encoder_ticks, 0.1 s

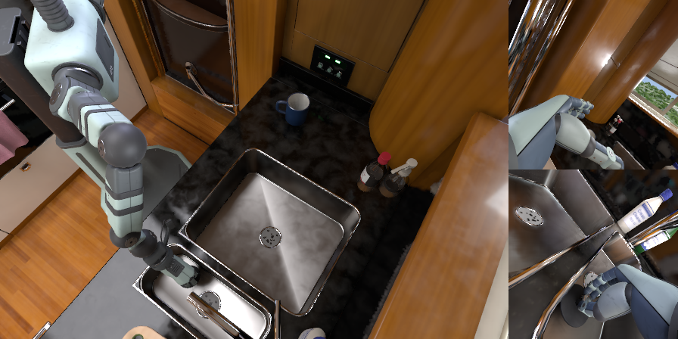R joints 129 45 -62 103 -40 21 -16, 270 -632 868, 0 0 -100, 72 -70 0, 12, tips 13 25 105, 18 48 105, 3 51 106, -10 43 102. L joints 144 69 63 140 20 16 33, 434 70 1282, 17 -98 -9, -98 -18 5, 81, tips 13 10 103, 18 -89 104, 3 -89 105, -11 -90 102. Torso joints 754. Camera 423 -833 1856, 9 45 -89, 98 -18 1
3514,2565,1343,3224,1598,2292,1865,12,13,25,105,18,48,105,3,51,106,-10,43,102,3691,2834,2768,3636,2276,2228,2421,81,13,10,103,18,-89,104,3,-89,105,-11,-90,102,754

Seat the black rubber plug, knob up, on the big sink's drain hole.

3572,2506,1252,3245,1556,2235,1879,0,13,34,102,17,43,104,3,46,104,-10,44,102,3691,2834,2767,3635,2276,2228,2420,81,13,10,103,18,-89,104,3,-89,105,-11,-90,102,754
